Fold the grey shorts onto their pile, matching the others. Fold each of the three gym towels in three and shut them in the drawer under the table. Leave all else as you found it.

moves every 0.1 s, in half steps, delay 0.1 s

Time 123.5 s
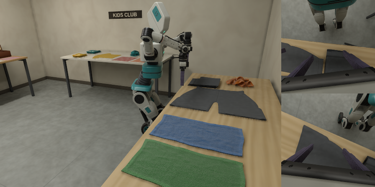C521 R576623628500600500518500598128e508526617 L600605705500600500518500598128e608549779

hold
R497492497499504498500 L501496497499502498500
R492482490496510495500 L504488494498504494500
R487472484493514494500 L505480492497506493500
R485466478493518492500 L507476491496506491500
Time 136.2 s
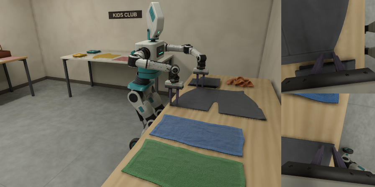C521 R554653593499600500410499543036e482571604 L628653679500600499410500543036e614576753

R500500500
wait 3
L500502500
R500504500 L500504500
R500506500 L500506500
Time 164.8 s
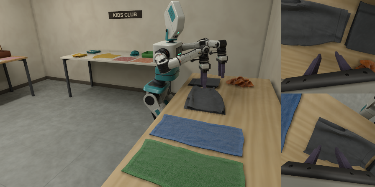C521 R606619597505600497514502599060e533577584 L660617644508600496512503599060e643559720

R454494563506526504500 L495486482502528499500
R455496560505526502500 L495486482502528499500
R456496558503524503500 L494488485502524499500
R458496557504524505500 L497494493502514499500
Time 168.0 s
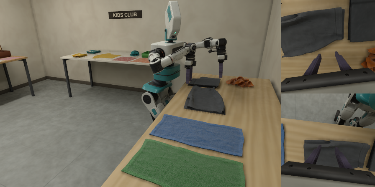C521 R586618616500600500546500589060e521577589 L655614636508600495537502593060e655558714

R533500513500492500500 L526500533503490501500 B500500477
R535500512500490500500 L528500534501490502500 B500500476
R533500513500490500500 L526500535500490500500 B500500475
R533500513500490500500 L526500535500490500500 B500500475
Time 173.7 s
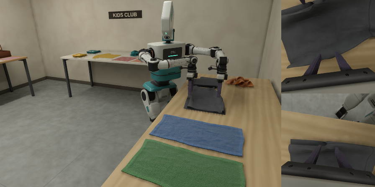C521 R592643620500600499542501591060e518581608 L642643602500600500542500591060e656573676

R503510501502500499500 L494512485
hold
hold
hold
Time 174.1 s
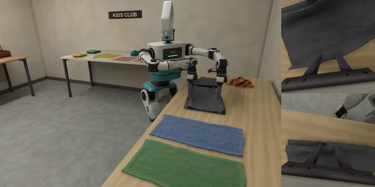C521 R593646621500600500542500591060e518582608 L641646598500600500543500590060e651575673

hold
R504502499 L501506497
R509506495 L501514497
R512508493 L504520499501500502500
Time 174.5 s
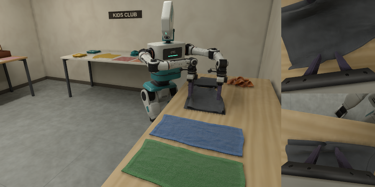C521 R593646620500600500542500591060e519583608 L641647598500600500543500590060e651576672

R514508492 L506522498
R515508494498500501500 L503520497
R511508496 L501516497
R507504497 L502510499
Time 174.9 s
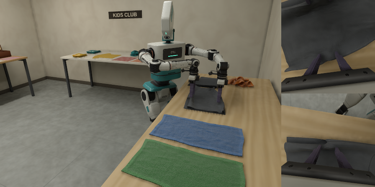C521 R596648619500600500542500591060e521583609 L642651597500600500542500591060e650578672

hold
L500500500
hold
R500502500
R500508500
R500514500502502499500
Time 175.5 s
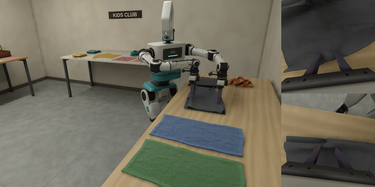C521 R597649619500600499542501591060e522584609 L642652597500600500543500591060e650578672

R500516500
R500514500
R500508500
R500504500
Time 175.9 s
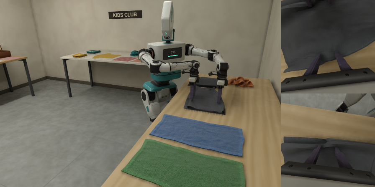C521 R597652619500600500543500590060e522585610 L642652597500600500543500590060e650578672

hold
hold
L500502500
R500504500 L500506500
R500506500 L500508500
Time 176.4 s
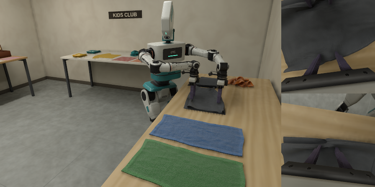C521 R597652619500600500543500590060e522585610 L642652597500600500543500591060e650579672

L500508500
L500508500
L500508500
R498506501 L500508500
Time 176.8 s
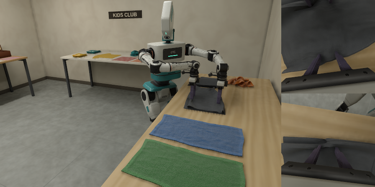C521 R597652619500600500543500590060e522585610 L642654597500600500543500591060e650579672

L500508500
L500508500
R499506498 L500508500
hold
L500510500
R499508498
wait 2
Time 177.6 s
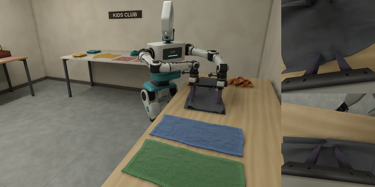C521 R597652619500600500543500590060e522585610 L642654597500600500543500591060e649580672

R497506499501500502497 L500508500500500500497
hold
L500510500
L500510500500500500497
R500508500502500499500
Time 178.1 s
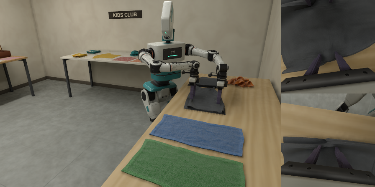C521 R597652619500600499543501590058e522585610 L642654597500600500543500591055e650580672

R500508500502500499497 L500508500501500502497
R497506499
R497504499501500502497 L500510500500500500497
hold
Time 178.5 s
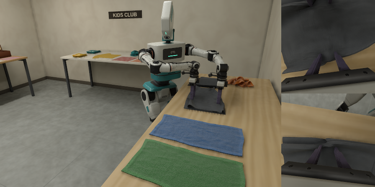C521 R597653619500600500543500590050e522586610 L642654597499600500542501591050e650580672

R500504500502500499497 L500508500502500499497
R500506500
R500504500500500500497 L501508502500500500497
R500504500
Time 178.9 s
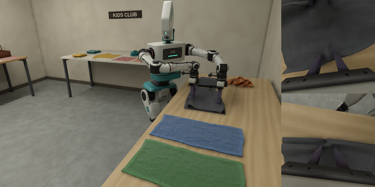C521 R597653619500600500543500590044e522586610 L641654597500600500543500591046e649579672

R500506500500500500497 L503510501500500500497
hold
R500504500500500500497 L502508499500500500497
hold
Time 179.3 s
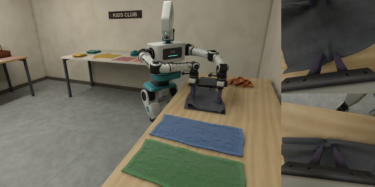C521 R596654619500600500543500590039e522586610 L641654597500600500543501590041e650579672

R502504499503500501497 L503510501502500499497
R500506500
R500504500500500500497 L503510501500500500497
hold
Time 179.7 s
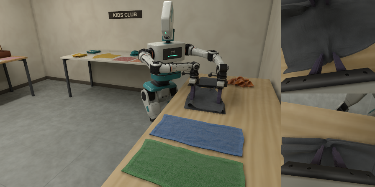C521 R597654619500600500543500590036e522587610 L641654597500600500543500590039e649580672

R502506499500500500497 L503510501500500500497
hold
R500506500502500499497 L503510501502500499497
hold
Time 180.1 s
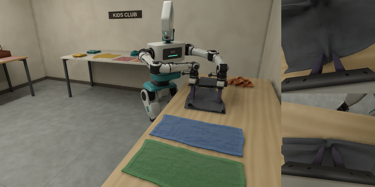C521 R597654619500600500543500590029e522587610 L642654597500600499543501590033e649580672

R500506500500500500497 L500510500500500500497
hold
R501506502501500502497 L503512501500500500497
hold
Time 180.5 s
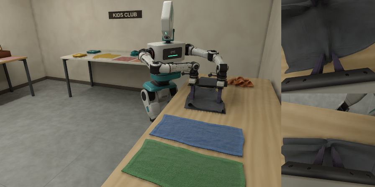C521 R596654619500600499543500590025e522587610 L641654597500600499543501590029e650580672

R502506499502500499497 L503510501502500499497
hold
R500506500502500499497 L502510499500500500497
hold
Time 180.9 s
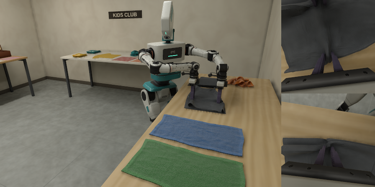C521 R596654619500600500543500590021e522587610 L641654597500600500543500590025e649580672

R501508502500500500497 L501510502500500500497
L501512502
R501506502501500502497 L503512501502500499497
hold
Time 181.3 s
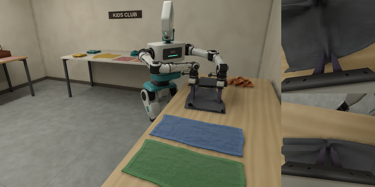C521 R596654619500600499543500590017e522587610 L642654597500600499543501590022e650580672

R502508499502500499497 L501510502503500501497
R502506499502500499500 L501512502
R500506500502500499497 L502512499500500500497
hold
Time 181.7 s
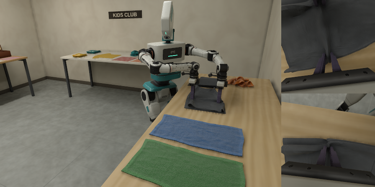C521 R597654619500600500543500590013e522587610 L641654597500600500543500590019e649580672

R501506502500500500497 L503510501500500500497
hold
R503508501501500502497 L501510502500498500497
hold
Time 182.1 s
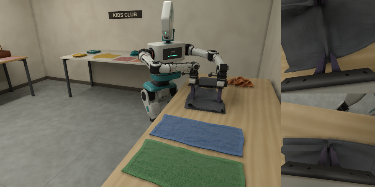C521 R596654619500600499543500590009e522587610 L642654597500600499543501590017e650580672

R500506500502500499497 L502510499502500499497
R500506500
L500510500500500500497
hold
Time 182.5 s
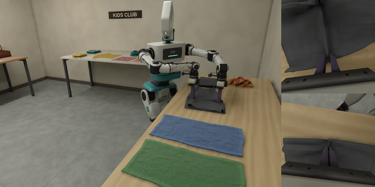C521 R597654619500600500543500590004e522587610 L642654597500600500543500590016e650580672

R500508500501500502497
hold
hold
R500508500502500499507
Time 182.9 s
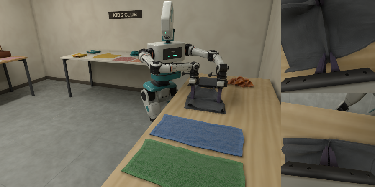C521 R597654619500600500543500590003e522587610 L642654597500600499543501591015e650580672

L500508500
hold
L502510499500500500497
hold
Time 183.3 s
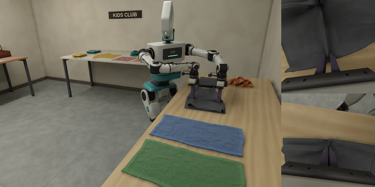C521 R597654619500600500543500590003e522587610 L642654597500600499543501591015e650580672

L500508500
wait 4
R500502500500498500540
R500504500500498500540
R500502500500498500540
R501498502500498500540
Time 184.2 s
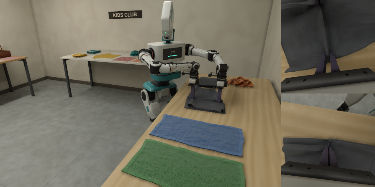C521 R597654619500600500543500590003e522587610 L642654597500600499543501590015e650579672

R500496500500500500540
R501492497500500500526
R503484497
R507478497
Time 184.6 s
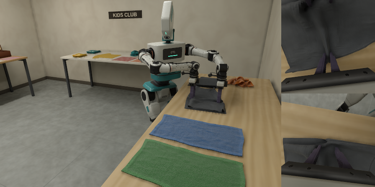C521 R597652619500600500542500591060e522586610 L642654597500600499543501590015e650579672

R511478496
R514482492
R520492490
R527500487
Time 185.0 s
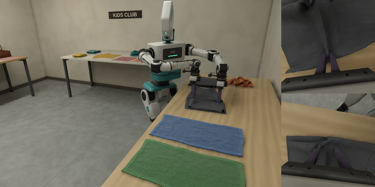C521 R599648618500600500542500591060e524584610 L642654597500600499543501590015e650579672

R533502485
R533504485
R524506489
R516508492500500500500
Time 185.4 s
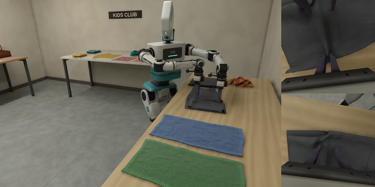C521 R605648615500600500542500591060e530584612 L642654597500600499543501590015e650579672

R510512494
R507516495
R505518496
R504516499
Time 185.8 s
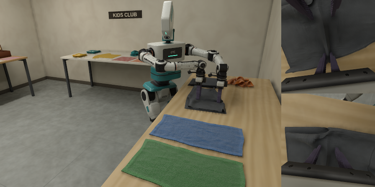C521 R608651614500600500542500591060e533585613 L642654597500600499543501590015e650579672

R502510499
hold
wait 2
R500504500
R500506500
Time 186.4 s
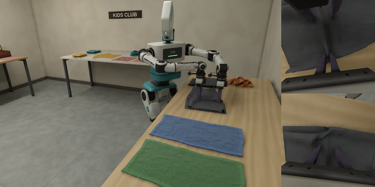C521 R608653614500600500542500591060e533586614 L642654597500600499543501590015e650579672

R499508498
R499508498
hold
R502506499
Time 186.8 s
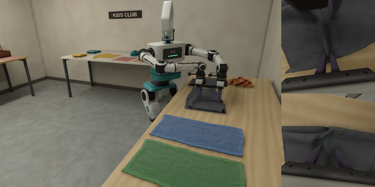C521 R608654614500600500542500591060e533586614 L642654597500600499543501590015e650579672

hold
R499508498
hold
hold
hold
R500508500
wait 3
R499510498500500500497
hold
R499508498
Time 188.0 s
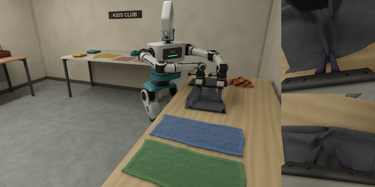C521 R608654614500600500542500591060e532587614 L642654598500600499543501590015e650579672

hold
hold
R500508500501502502497
hold
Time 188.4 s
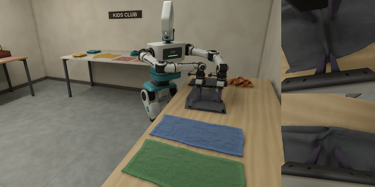C521 R608654614500600500542500591055e533587614 L642654598500600499543501590015e650579672

R500510500500500500497
hold
R499508498500500500497
hold
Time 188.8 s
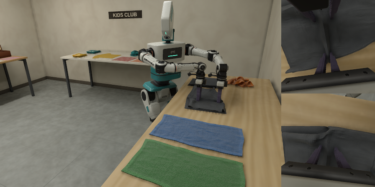C521 R608654614500600500542500591051e533587614 L642654598500600499543501590015e650579672

R499510498501500502497
hold
R500510500500500500497
hold
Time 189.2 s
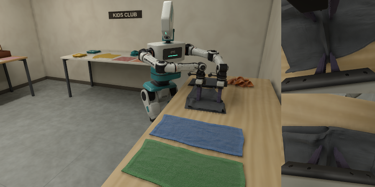C521 R608654614500600500542500591047e533587614 L642654598500600499543501590015e650579672

R499508498501500502497
hold
R500510500500500500497
hold
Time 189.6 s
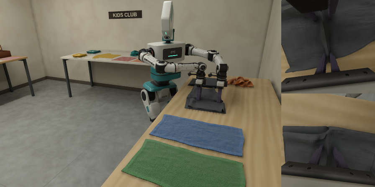C521 R608654614500600500542500591043e533587614 L642654598500600499543501590015e650579672

R500510500500500500497
hold
R499510498501500502497
hold
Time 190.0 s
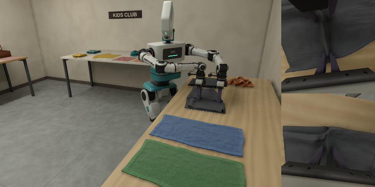C521 R608654614500600500542500591039e533587614 L642654598500600499543501590015e650579672

R499510498500500500497
hold
R500510500501500502497
hold
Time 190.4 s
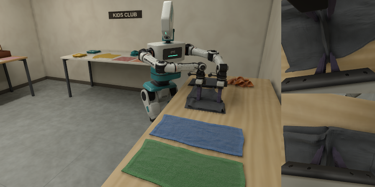C521 R608654614500600500543500590035e533587614 L642654598500600499543501590015e650579672

R498510501500500500497
hold
R499510498500500500497
hold
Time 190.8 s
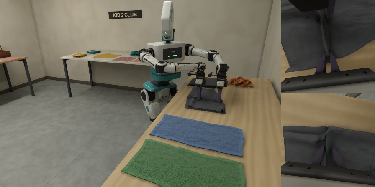C521 R608654614500600499543500590031e533587614 L642654598500600499543501590015e650579672

R499510498501500502497
hold
R498510501501500502497
hold
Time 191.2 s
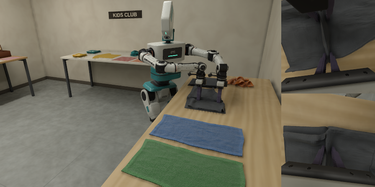C521 R608654614500600500543500590028e533587614 L642654598500600499543501590015e650579672

R499510498500498500497
hold
R499510498500500500497
hold
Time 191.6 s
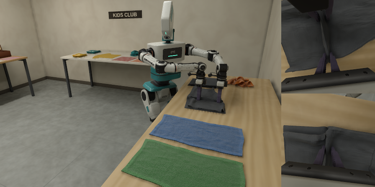C521 R608654614500600500542500591025e533587614 L642654598500600499543501590015e650579672

R497508499501500502497
hold
R499510498500500500497
hold
